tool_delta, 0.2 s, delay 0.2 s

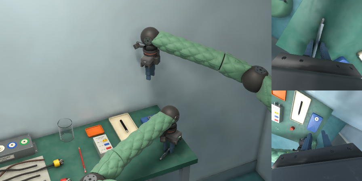R 44 1076 1634, 0 100 0, 47 0 88, 32. L 123 1350 1407, 0 100 0, -81 0 59, 24. Camera 1364, -1 58 81, 100 2 0

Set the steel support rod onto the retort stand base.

R500500500 L500499500500500500476
